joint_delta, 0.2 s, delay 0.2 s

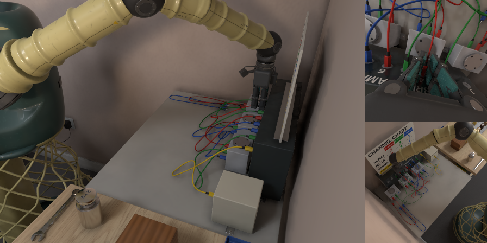R joints 125 18 23 71 -34 -62 53, 925 -266 162, 0 0 -100, 60 80 0, 13. Torso joints 636. Base. Camera 401 -1113 709, 21 81 -55, 97 -26 0

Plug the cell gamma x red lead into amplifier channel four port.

R502500499504499503501515 B500500500
